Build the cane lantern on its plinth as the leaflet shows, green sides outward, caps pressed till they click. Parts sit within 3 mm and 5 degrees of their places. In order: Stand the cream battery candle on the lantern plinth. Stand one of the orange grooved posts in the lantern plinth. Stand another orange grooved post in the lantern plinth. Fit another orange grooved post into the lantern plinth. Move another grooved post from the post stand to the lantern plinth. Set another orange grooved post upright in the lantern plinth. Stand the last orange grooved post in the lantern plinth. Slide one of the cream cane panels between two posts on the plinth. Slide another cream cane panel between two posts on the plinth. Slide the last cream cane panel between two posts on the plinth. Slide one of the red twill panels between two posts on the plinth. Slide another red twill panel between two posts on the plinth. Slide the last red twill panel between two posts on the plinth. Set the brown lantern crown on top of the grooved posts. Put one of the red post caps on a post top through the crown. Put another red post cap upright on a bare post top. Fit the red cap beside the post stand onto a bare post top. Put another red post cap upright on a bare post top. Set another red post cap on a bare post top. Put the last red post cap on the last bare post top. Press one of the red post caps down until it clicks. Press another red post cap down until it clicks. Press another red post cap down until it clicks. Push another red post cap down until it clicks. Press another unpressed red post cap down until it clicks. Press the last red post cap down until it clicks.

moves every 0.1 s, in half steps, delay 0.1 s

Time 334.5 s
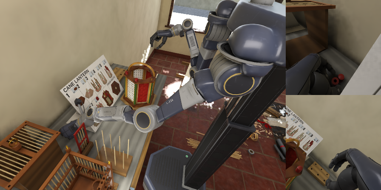C541 R528602498463593504408463508027t515526624i524567626m507567625r490540566l479539560e599622457 L408680377456578545569497573017t515476624i515431625m506456574r490459566l478461559e513607342

hold
hold
L501498497
Lt500496500i500504500
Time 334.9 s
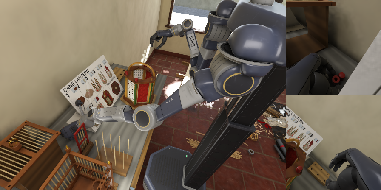C541 R528602498463593504408463508027t515526624i524567626m507567625r490540566l479539560e599622457 L409682377456578545569497573017t515476624i515431625m506456574r490459566l478461559e512606343

hold
Lt500496500i500504500
Lt500496500i500504500
Li500504500
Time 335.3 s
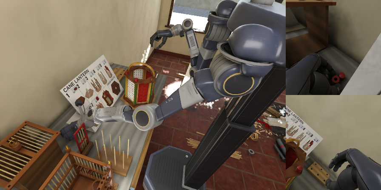C541 R528602498463593503408463508027t515526624i524567626m507567625r490540566l479539560e599622457 L409682377456578545569497573012t515472624i516434625m506456574r490459566l478461559e512606343

Lt500497500i500504500
Lt500497500i500505500
Lt500499500i500502500
Lt500495498i500505498m500500498r500500498l500500499
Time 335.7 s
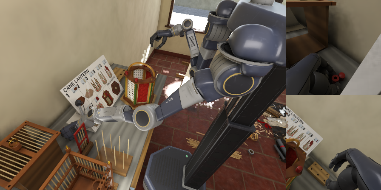C541 R528602498463593503408463508027t515526624i524567626m507567625r490540566l479539560e599622457 L409682377456578545569497573007t515470624i516438626m506456574r490459566l478461559e512606343

Lt501494498m500500497r500500497l501500497
Lt501492498i501507498m500500497
Lm500500497r499500497l501500498
Lm500500497r499500497l500500498
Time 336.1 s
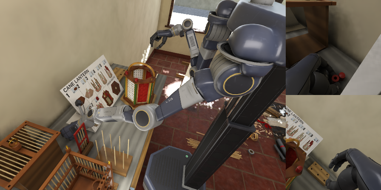C541 R528602498463593503408463508027t515526624i524567626m507567625r490540566l479539560e599622457 L409682377456578545569497573006t515469624i515439625m506456571r491459563l479461557e512606343

Lm500500497l500500498
Lm500500497r500499497l500500498
hold
Lm500500498l500499499
L502492499
